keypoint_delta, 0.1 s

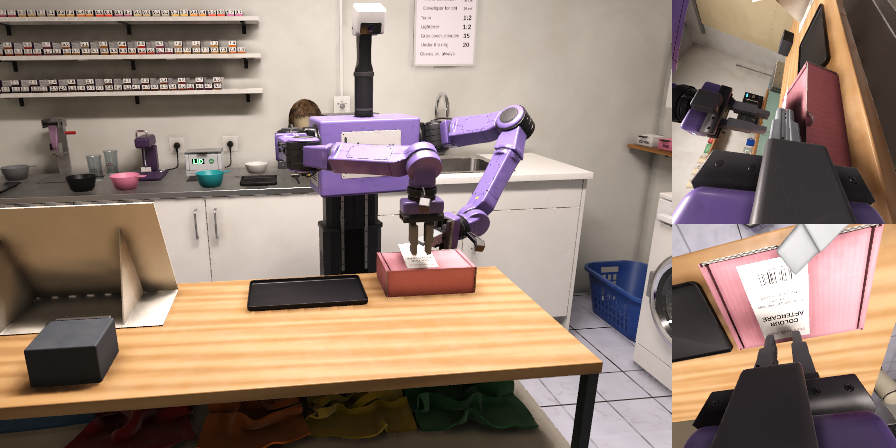R 198 413 1184, 1 100 1, 100 -2 10, 24. L 217 432 1283, -78 10 -62, -2 98 18, 0. Base. Camera 1384, 0 28 96, 100 1 0

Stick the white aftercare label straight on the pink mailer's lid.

R504525501497500498497501498 L499499500502500499502509500 B500500500
